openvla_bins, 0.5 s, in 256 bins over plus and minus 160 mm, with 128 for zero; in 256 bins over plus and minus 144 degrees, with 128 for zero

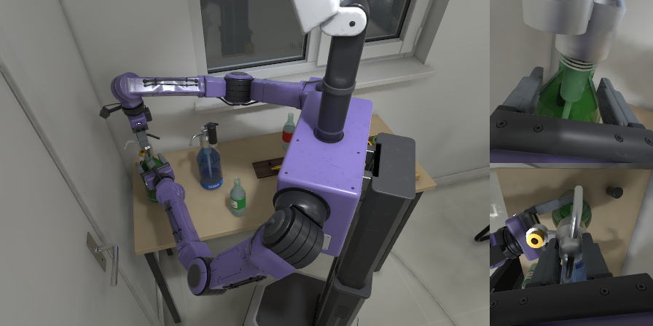R -346 -78 1168, 1 70 71, -42 -64 64, 31. L -347 -2 1254, -52 -50 69, 85 -39 36, 74. Base. Camera 1075, -2 -70 -72

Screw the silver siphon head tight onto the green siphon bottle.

128 134 133 128 128 128 1 128 128 128 128 128 128 175 128 128 128
